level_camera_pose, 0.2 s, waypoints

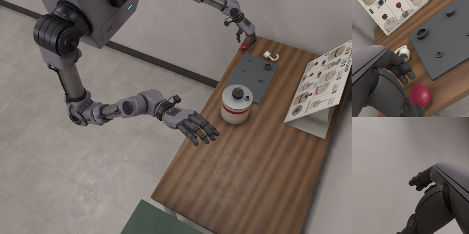R 32 776 398, 58 46 -67, 43 -87 -23, 96, tips 15 -12 123, 26 105 124, 5 106 125, -16 106 122, -40 102 103. L 306 1187 1208, 0 100 0, -87 0 49, 47, tips 15 -16 124, 23 -79 125, 5 -79 125, -11 -41 66, -27 -38 60. Base. Camera 1240, -6 85 52, 100 7 0
R508694349558546433543413477096t500500500i500500500m500500500r500500500l500500500 L576797552500600500413500549047t500500500i500500500m500500500r500500500l500500500 B500500500

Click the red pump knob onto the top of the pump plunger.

R508694349558546433543413476096 L576801552500600500413500549051t500502500i500499500m500498500l500500499
